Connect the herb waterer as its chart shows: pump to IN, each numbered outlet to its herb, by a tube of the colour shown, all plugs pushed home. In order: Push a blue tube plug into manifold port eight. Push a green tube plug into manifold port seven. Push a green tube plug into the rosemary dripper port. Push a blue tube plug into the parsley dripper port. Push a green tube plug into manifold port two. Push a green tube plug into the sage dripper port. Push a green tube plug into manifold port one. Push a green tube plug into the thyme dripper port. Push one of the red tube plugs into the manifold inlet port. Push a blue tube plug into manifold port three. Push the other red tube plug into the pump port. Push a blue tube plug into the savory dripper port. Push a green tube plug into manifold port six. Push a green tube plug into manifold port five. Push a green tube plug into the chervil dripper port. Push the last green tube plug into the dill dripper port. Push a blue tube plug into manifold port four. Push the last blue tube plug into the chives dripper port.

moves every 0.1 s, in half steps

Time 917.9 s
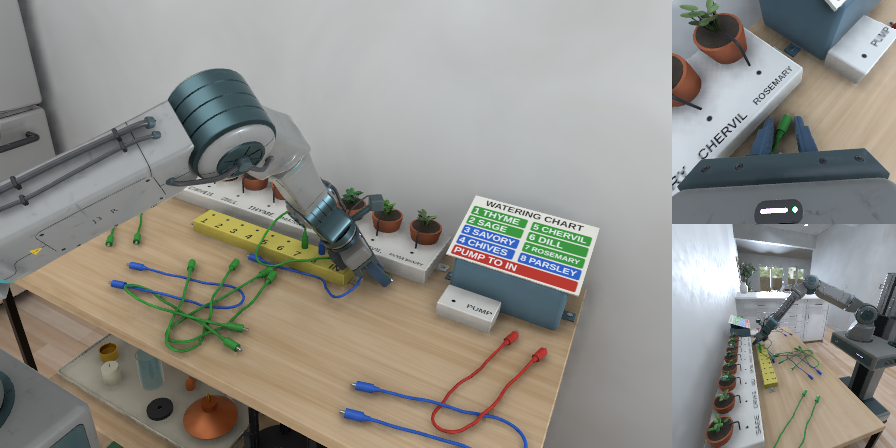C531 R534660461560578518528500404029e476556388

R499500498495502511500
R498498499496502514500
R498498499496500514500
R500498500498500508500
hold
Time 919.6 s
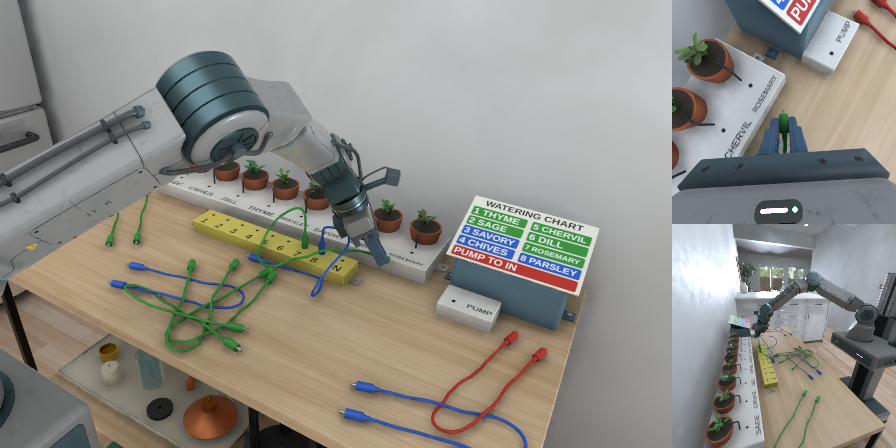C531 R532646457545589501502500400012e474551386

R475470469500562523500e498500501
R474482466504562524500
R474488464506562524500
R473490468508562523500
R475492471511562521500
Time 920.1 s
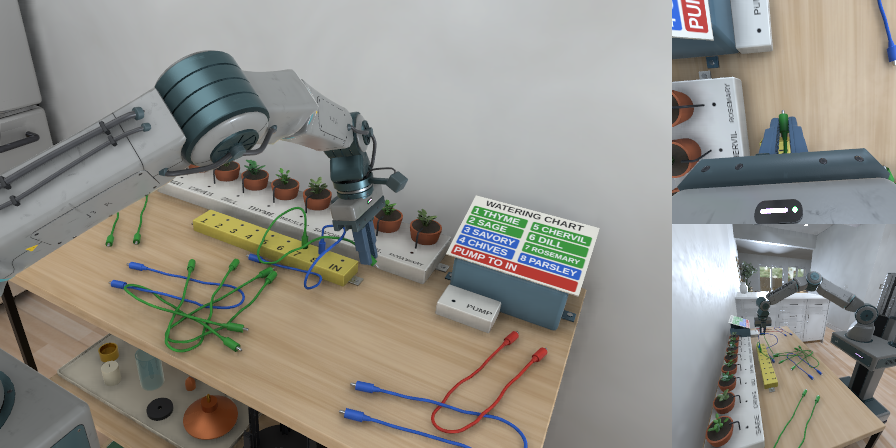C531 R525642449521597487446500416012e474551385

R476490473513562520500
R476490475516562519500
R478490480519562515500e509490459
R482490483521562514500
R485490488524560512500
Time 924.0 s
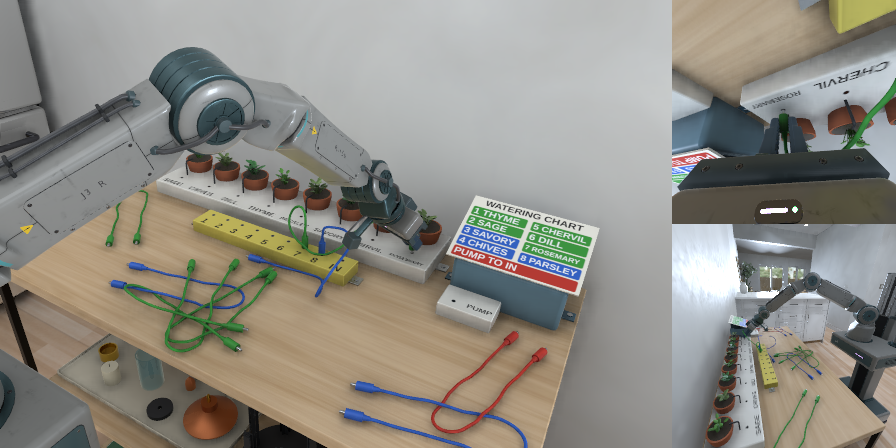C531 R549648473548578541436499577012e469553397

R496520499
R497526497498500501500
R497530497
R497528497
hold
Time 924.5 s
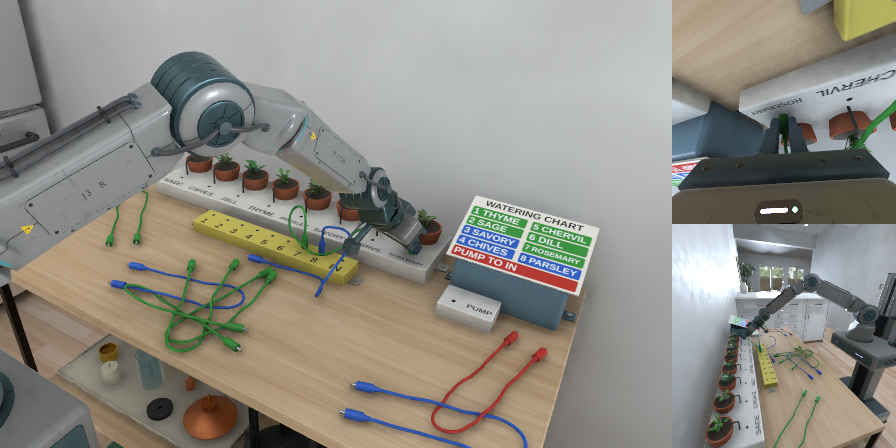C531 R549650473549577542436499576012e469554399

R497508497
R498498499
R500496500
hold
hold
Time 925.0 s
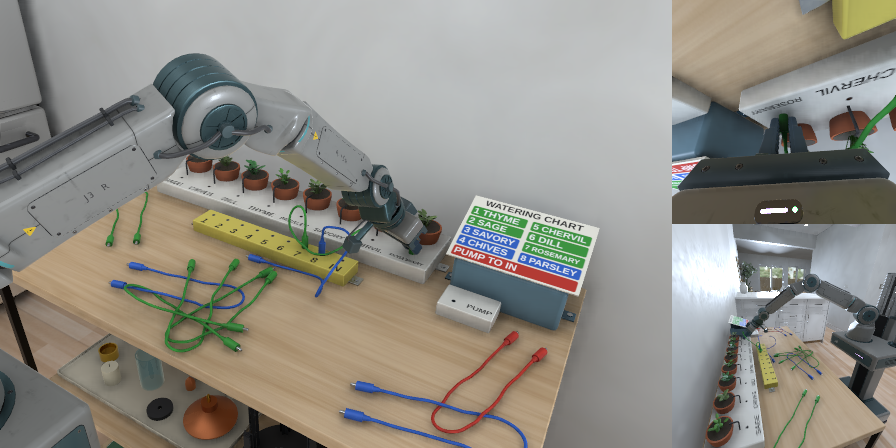C531 R549650473547578540436499577012e469554398

R498496499501500498510
hold
R498498499
hold
R495492495
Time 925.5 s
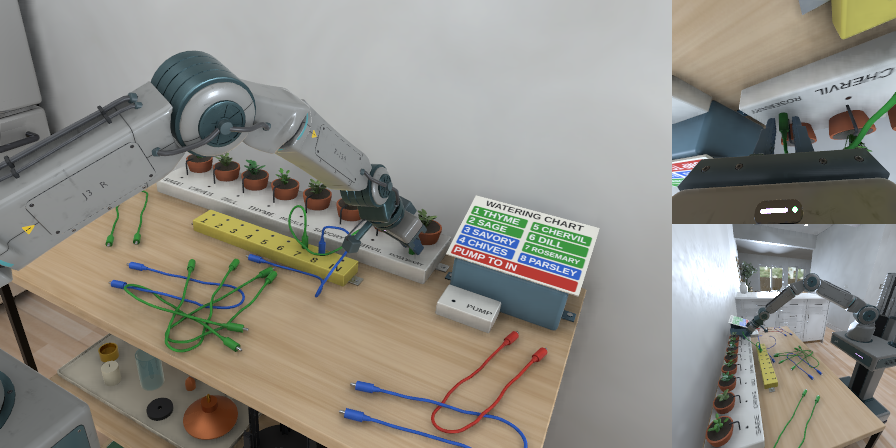C531 R549650473548578541436500577022e469554398

R485474486
R470454473499502502500
R456438464
R442440452497504503500
R431454441494508507500
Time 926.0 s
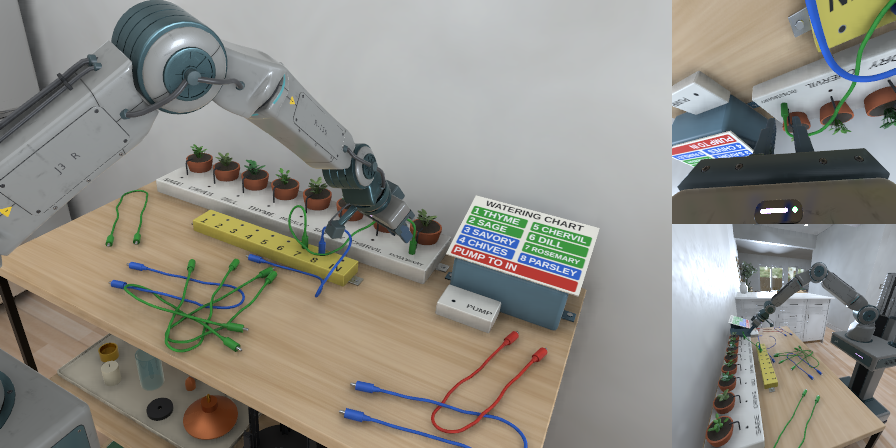C531 R540637465548579539437499578022e461537394

R418470435490516516503e444428477
R408484434483524525500e449440482
R405496444479534534505e459460489
R407504459479540542500e480482497
R413510475479542550506
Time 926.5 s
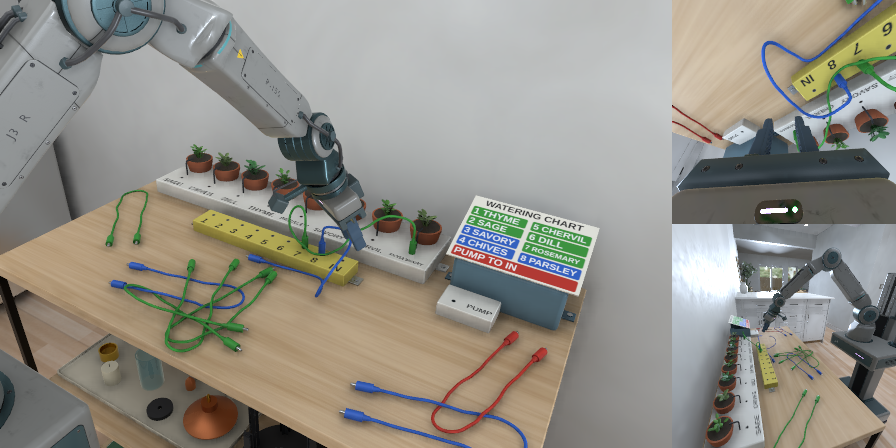C531 R516633449534593516459499591030e448524390

R419510487482544553500
R424512499486544554504
R428514508490546553500
R431518517497548553500
R436522523501548552500
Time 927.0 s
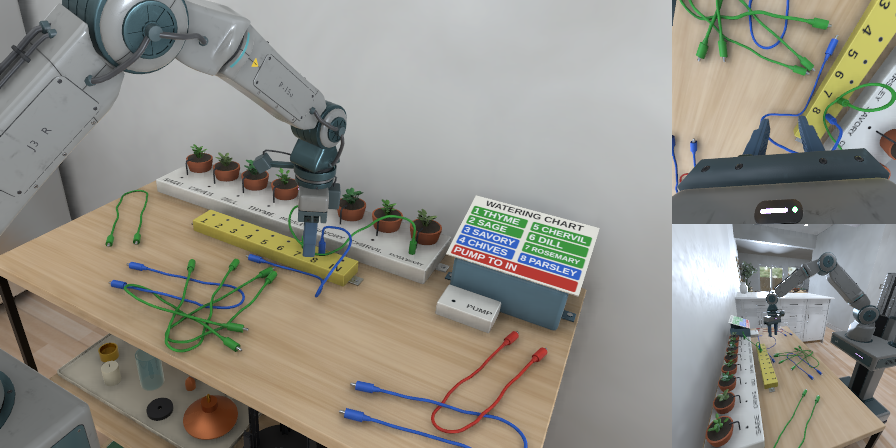C531 R496636449489599501502499600040e454530392

R440522530506548549504
R443524537510548548500
R446524542516550548500
R451526545519552544500
R454526548522552541500
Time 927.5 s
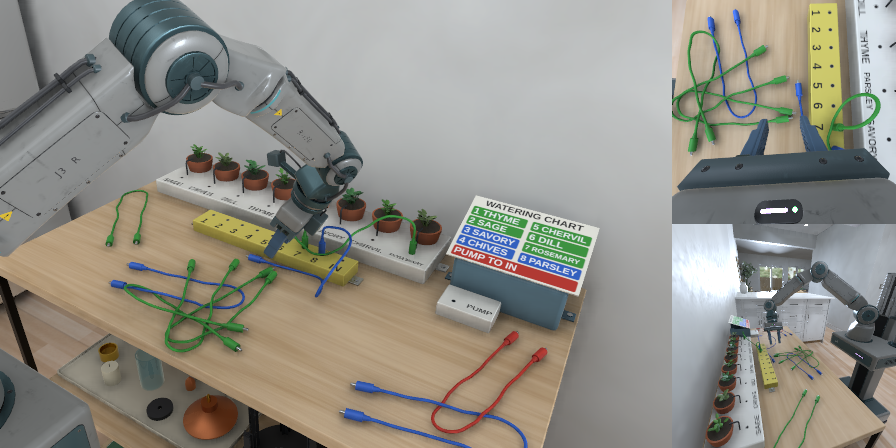C531 R481643459454585525547500588044e464539390

R460526551525550538500
R469524548525544531500
R478518538521536522500e540536459
R486510523513524512500
R496504509507510506500
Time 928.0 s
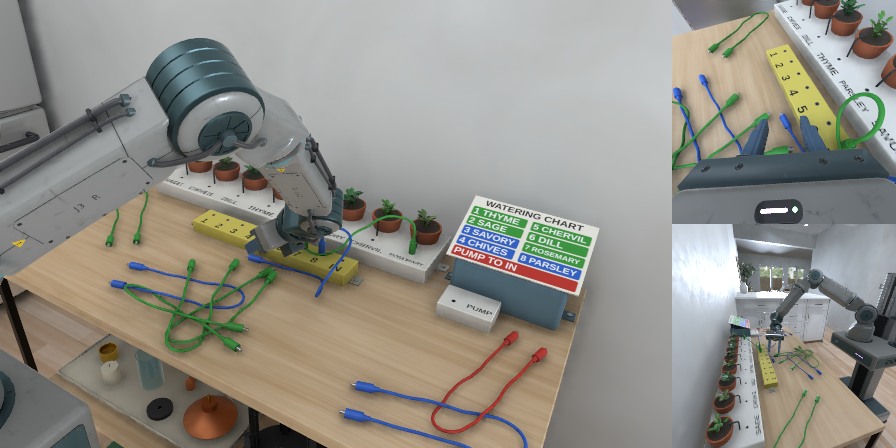C531 R473648470450566556575500566044e474547381

hold
hold
hold
hold
R492514506500494500486
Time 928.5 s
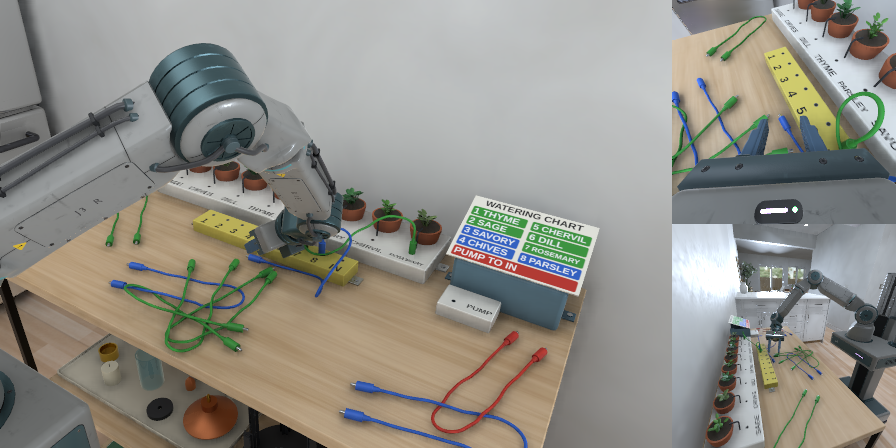C531 R473649470449564557575500566044e474548380

R487526511501488498481
R487532511501490498500
R492532506500494500500
R498530501
R500526500
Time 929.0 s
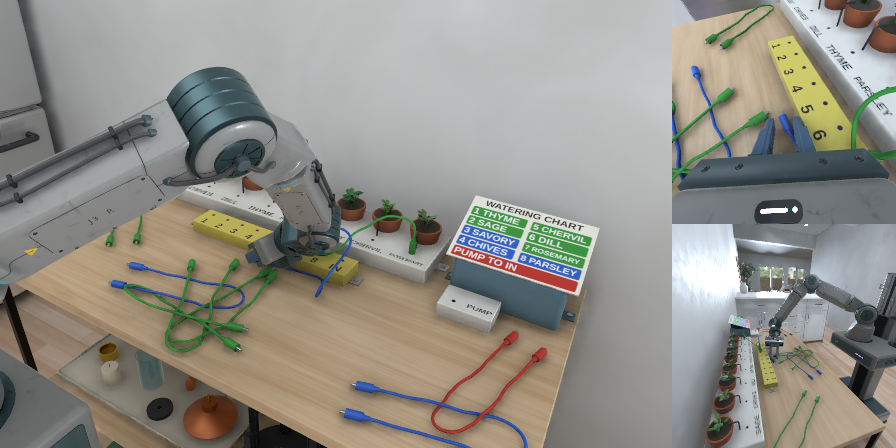C531 R470657472446565554571500571025e476555385

R500514500
hold
R495500497
R491502496
R490506497
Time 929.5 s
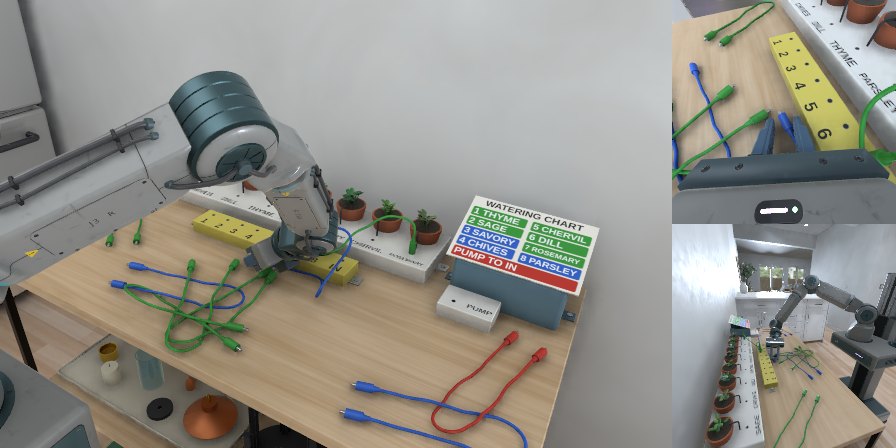C531 R469659472446565554571500571025e477556385

R489510501
hold
R496502501
R496502501500500500475
hold
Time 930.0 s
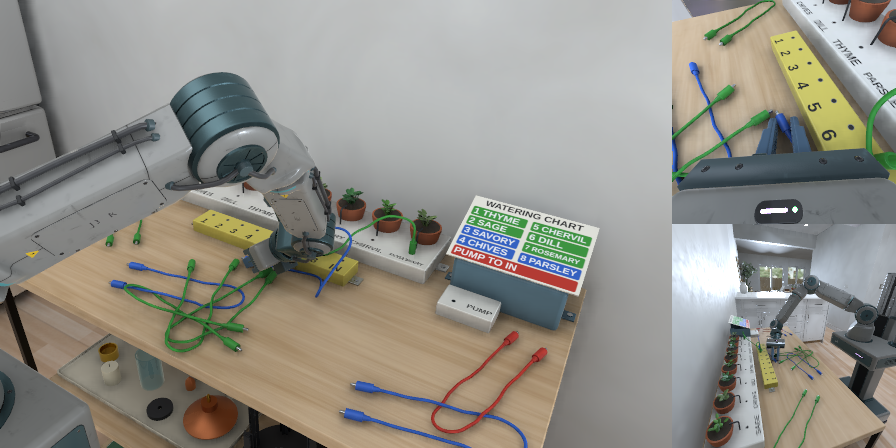C531 R468659471446565554571500571012e477556385

hold
hold
hold
hold
hold
hold
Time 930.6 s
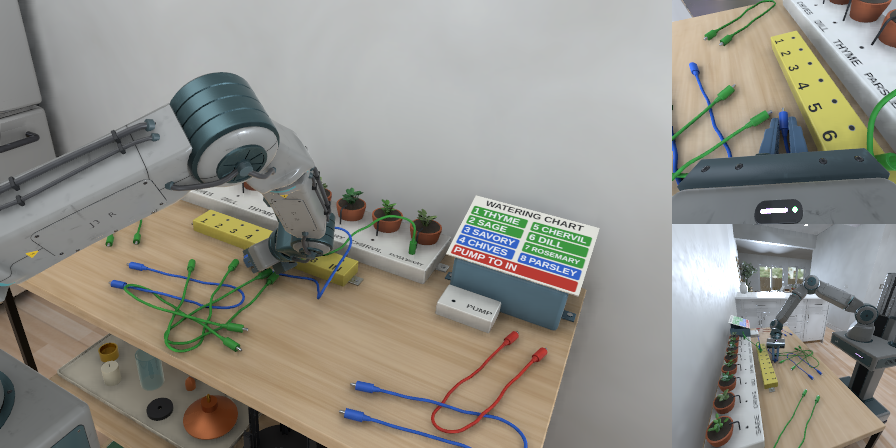C531 R468659471446565554571500571012e477556385

hold
R499482502499496498500
R498458499495490495500
R496436493489478487500
R493430488483464477500
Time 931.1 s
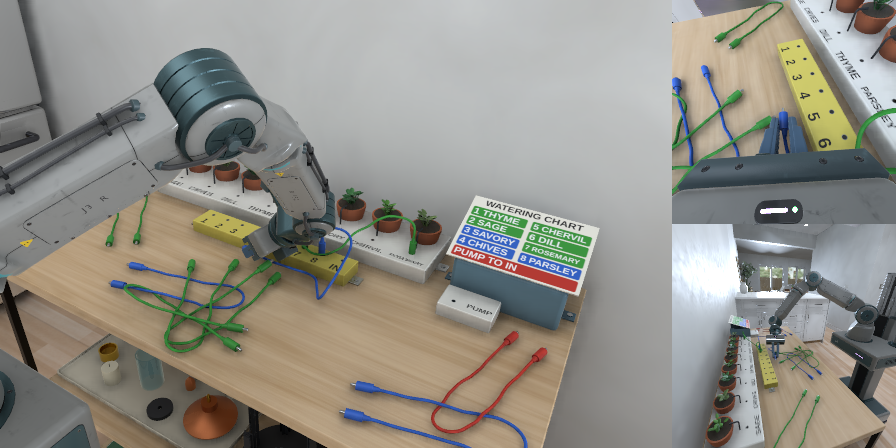C531 R468651471445569547564499577012e472549387

R491446485479454470500
R494466484480448466500
R496480484483446462500
R497486487485446461500
R501486490490446458500
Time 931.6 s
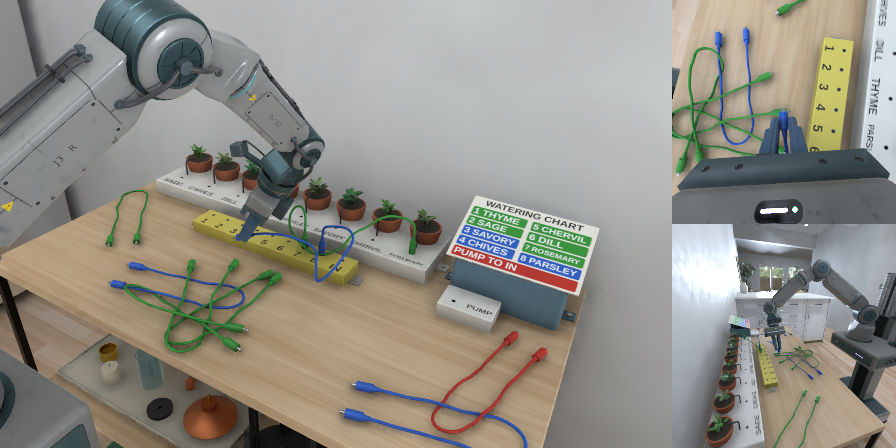C531 R466642467458590510522499598012e456537399

R504486493495446457500
R505486495499448456500
R506486502503448455500e450462503
R507484506509450457500
R509482513514450456500
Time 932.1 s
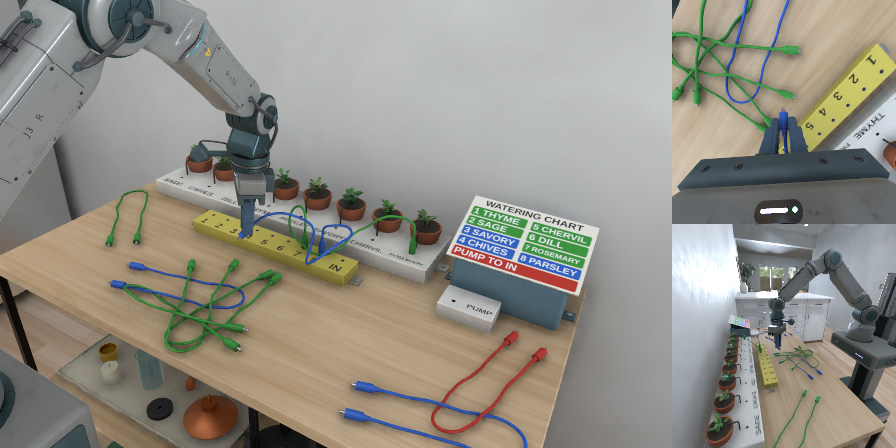C531 R468638466495600500472499596012e442526402

R512482518517452457500
R512480524521454458500
R517480531526456457500
R517478539530458458500
R520480549532460463500
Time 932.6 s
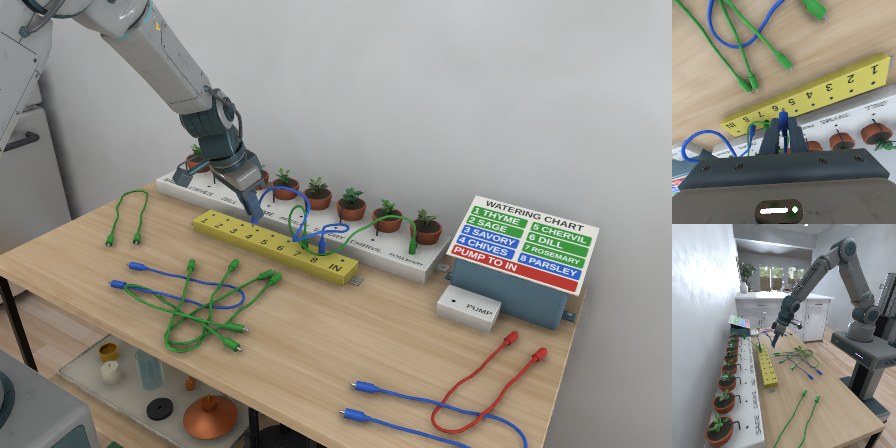C531 R472633474530592527434499575012e428518401

R525482554535462468500
R533490564529472477500
R543498573519484484500
R553508576511492490500
R554514570507498496500
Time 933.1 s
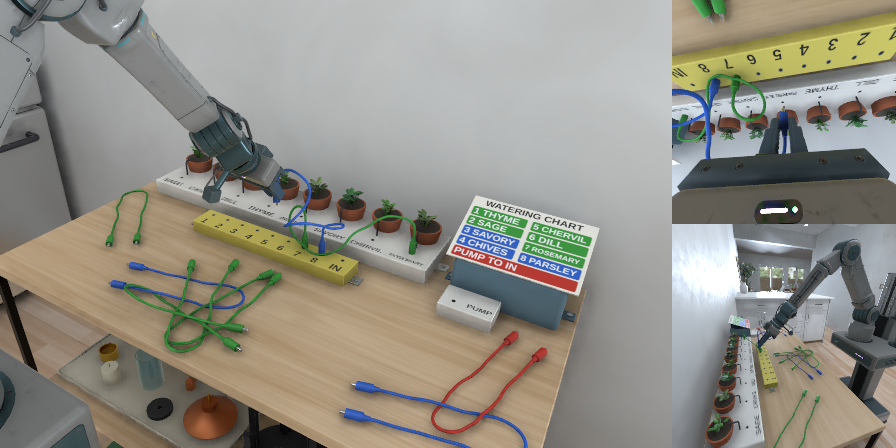C531 R482632492537576553418500557012e423524411

R548524562505500497500
R540540552
R530546537502502499500
R521542524
R511528513
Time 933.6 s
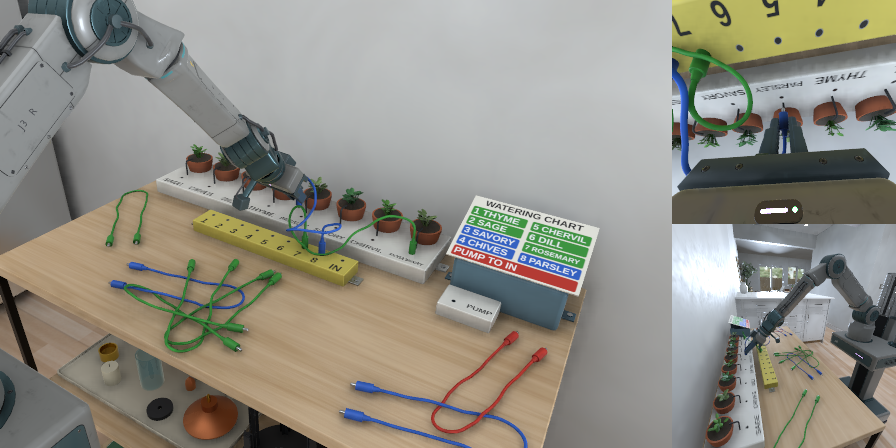C531 R491641504538574555418499557012e431537420

hold
hold
hold
R500500500
hold
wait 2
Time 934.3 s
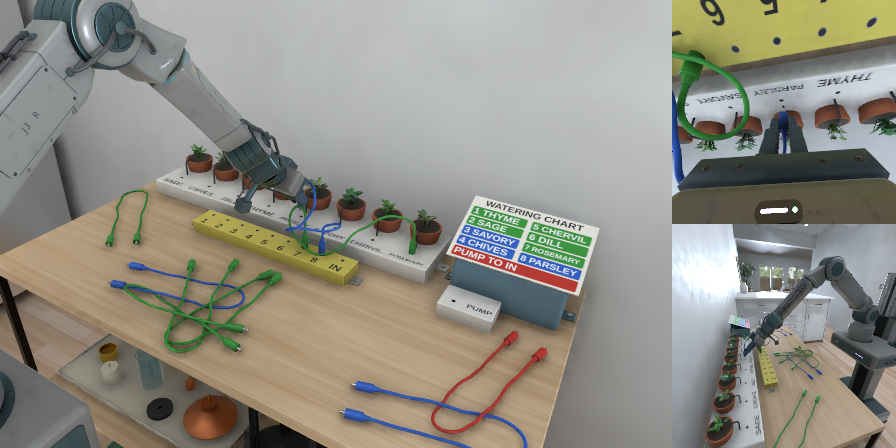C531 R491643505538574555418499558012e431538421

R502510501
R502518501
R502520501
R500518500501500498500
R498518499
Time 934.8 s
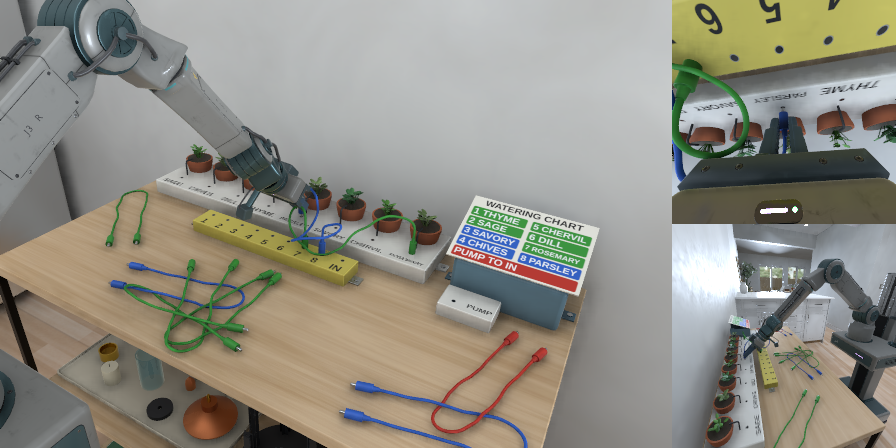C531 R492646505539574555418500558012e430541424

R498522499
R497526497
R497530497
R497530497
R497520497
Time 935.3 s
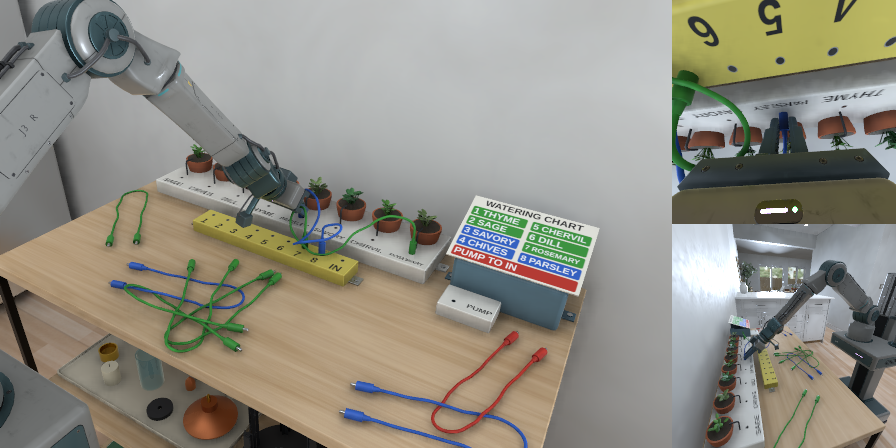C531 R492649505540572557418500558012e426543427

R498510499
R500500500
R500498500
hold
hold
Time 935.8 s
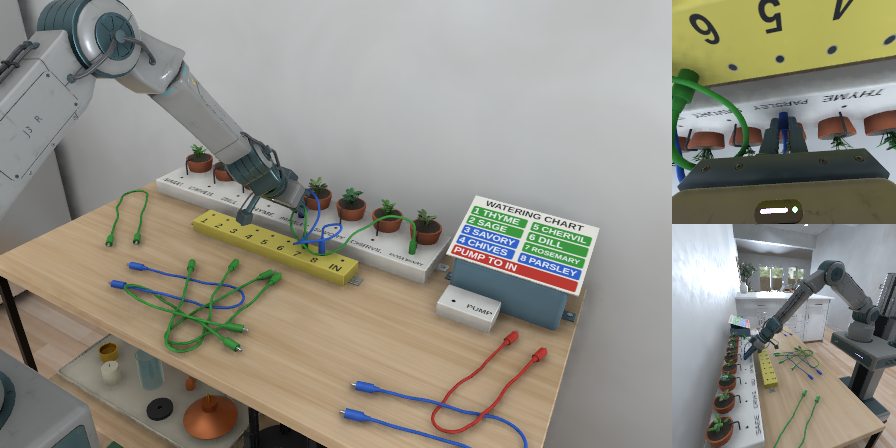C531 R492649505539574555418500558012e429542426

hold
hold
R498496499
hold
hold
R500498500
hold
hold
hold
R500500500
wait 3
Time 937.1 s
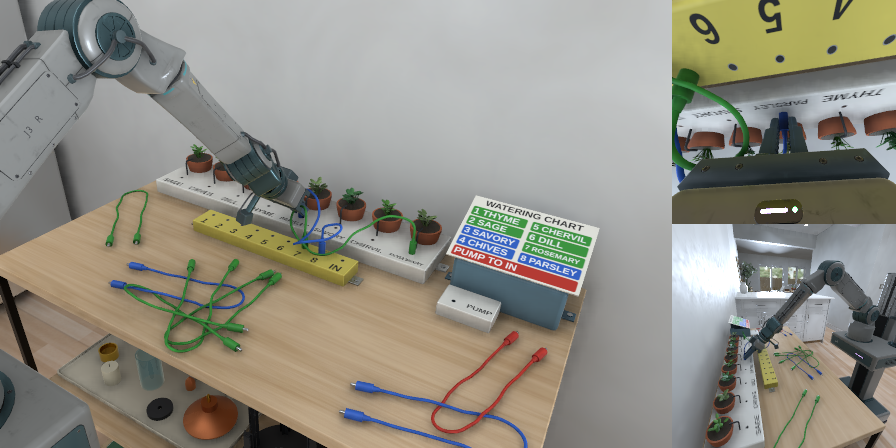C531 R492649505539574555418500558012e429542426

R500500500500500500510
hold
hold
hold
R497496497
R491482487
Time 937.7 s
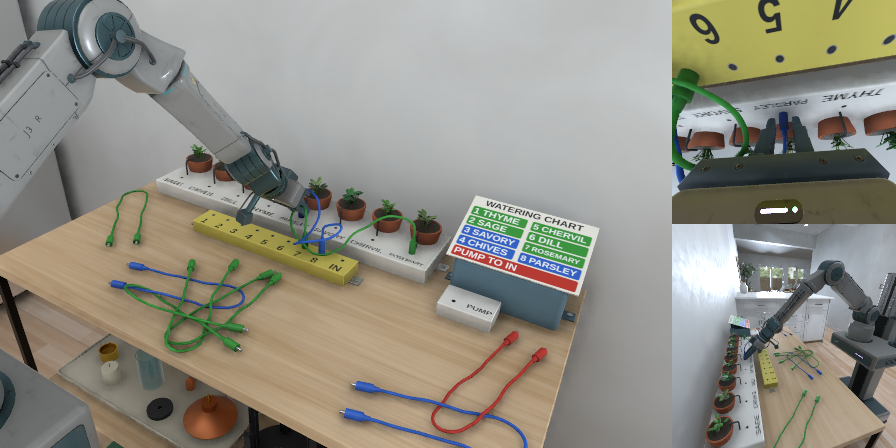C531 R492648505539574555418500558022e429542425

R482462475
R471446459499498502500
R464440447498496501500
R455448435493492504500
R448464429490486508503
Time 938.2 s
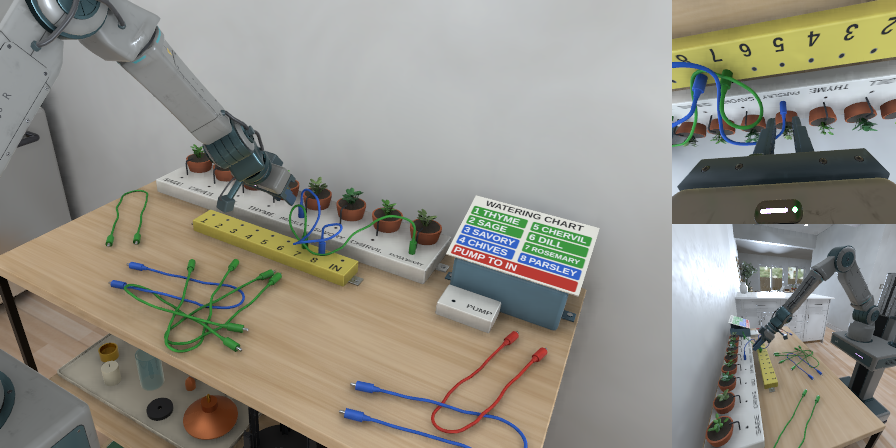C531 R483635493536576555416500555022e424526414

R459482436485482509500
R468494448483478508500
R472496456483478508500
R473494452481478508504e584502415
R472500447473470509500e583514418
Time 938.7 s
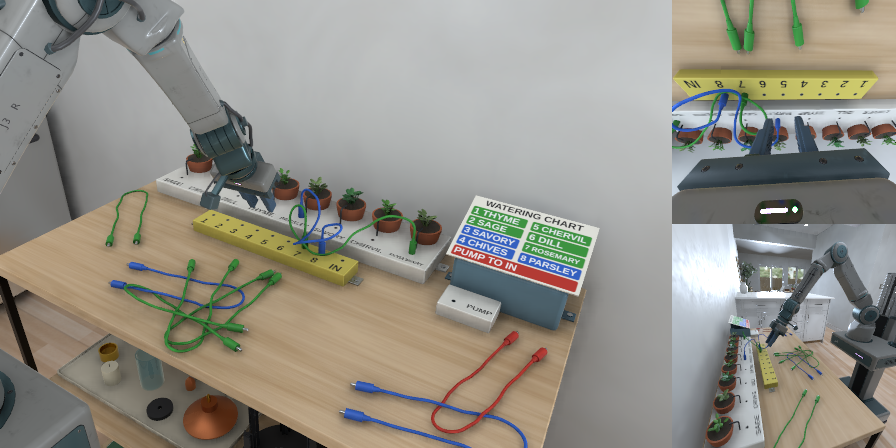C531 R474632478520585548408500538029e442520391

R474504442466462512505e583526429
R477506438460456512500
R479506439456452509503
R483510440455452505500
R487512439454452500503
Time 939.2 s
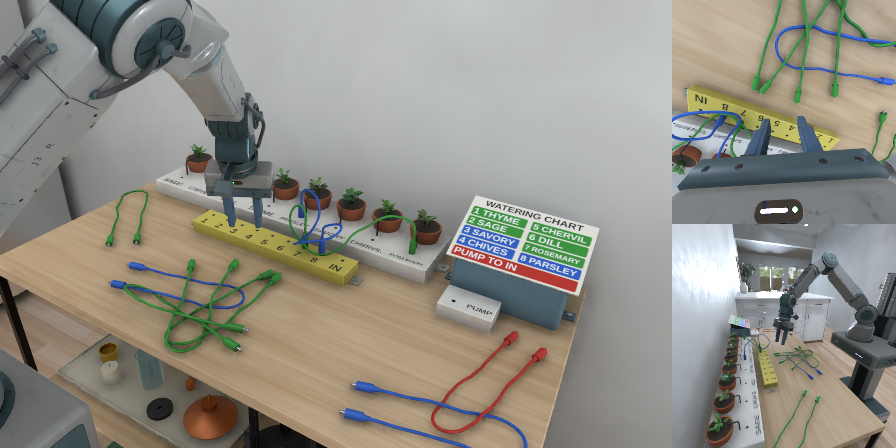C531 R467634462500598517400500499037e458526379

R489514439456450495500
R491516440459450491500
R493516440460450487500
R493516440461450484504e487502528
R494516443464448480500
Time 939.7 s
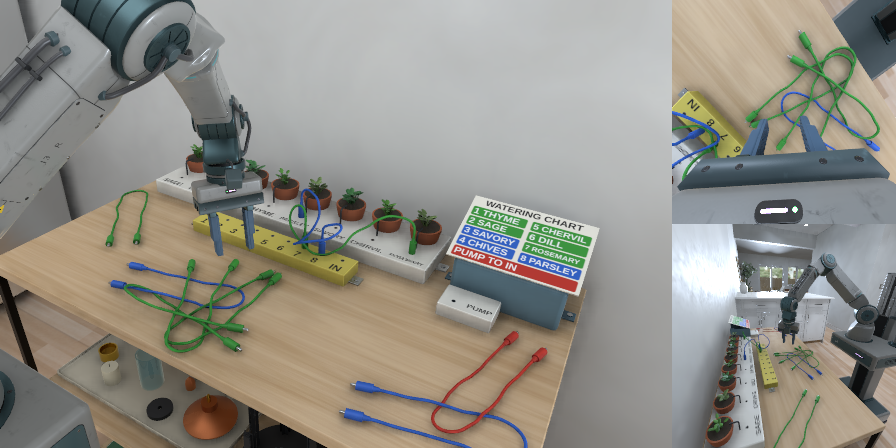C531 R465638446510598481412500453044e456528386

R498518446467448477500
R499518450470448473500
R498518452474448473500
R498520452477448471500e474494526
R498520454479448468500e475498531
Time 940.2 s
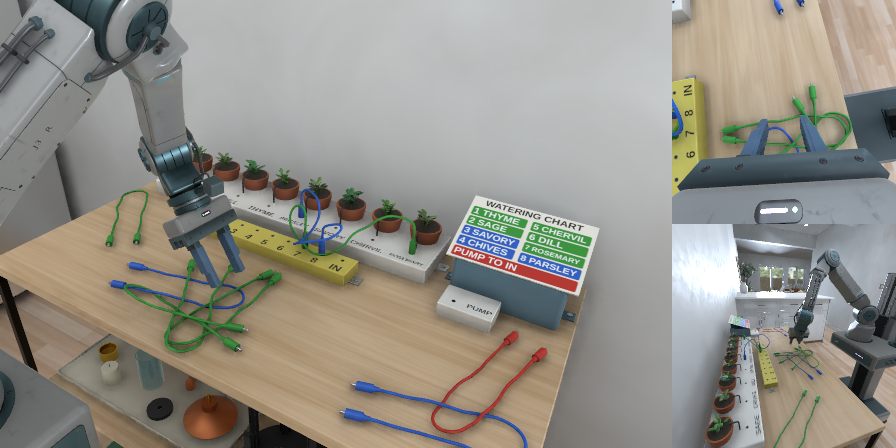C531 R465643432546584470446500416044e449526393

R499522458484448467500e477502533
R498520460488448468500e483510535
R498516468492458475500
R497512479494470482500
R499506489497484489500
